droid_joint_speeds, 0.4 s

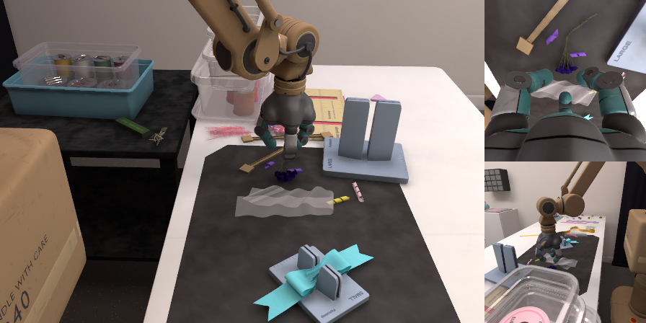R joints -36 62 143 0 90 60, 536 365 84, 0 0 -100, 91 -41 0, 39, tips 0 -31 118, 26 15 118, -25 15 118. Torso joints 143. Camera 477 -433 558, -3 84 -54, 100 4 0

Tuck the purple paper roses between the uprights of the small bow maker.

[0.00, 0.04, 0.01, 0.00, 0.00, 0.01, 0.64, 0.000, 0.000, 0.000, 0.000, 0.000, 0.000, 0.000, 0.000, 0.000, 0.000]
